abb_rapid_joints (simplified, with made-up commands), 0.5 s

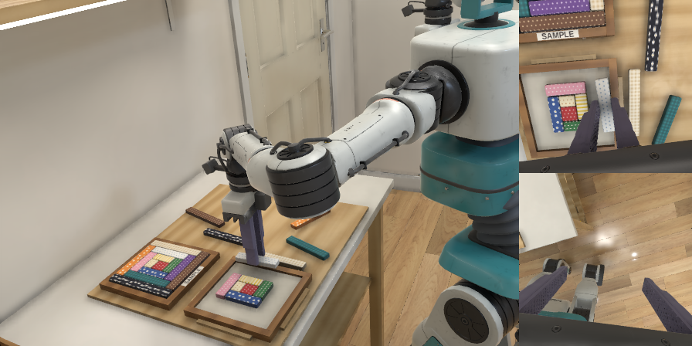R joints 115 54 -88 129 -65 98 -104, 315 -197 251, 0 0 -100, 0 -100 0, 128. L joints 94 105 -105 125 83 -81 49, 273 459 63, 1 -1 -100, 48 -88 1, 21. Torso joints 353. Camera -473 916 669, 75 -50 -43, -59 -80 -11
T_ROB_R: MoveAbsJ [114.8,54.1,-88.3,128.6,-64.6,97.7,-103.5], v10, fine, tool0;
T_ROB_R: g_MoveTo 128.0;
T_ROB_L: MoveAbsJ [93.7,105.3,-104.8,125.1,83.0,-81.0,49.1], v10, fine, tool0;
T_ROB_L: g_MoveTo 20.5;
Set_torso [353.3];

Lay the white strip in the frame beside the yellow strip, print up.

T_ROB_R: MoveAbsJ [114.9,54.1,-88.3,128.6,-64.6,97.8,-103.5], v10, fine, tool0;
T_ROB_L: MoveAbsJ [92.2,109.0,-105.0,124.8,81.8,-79.7,41.8], v60, fine, tool0;
T_ROB_L: g_MoveTo 15.6;
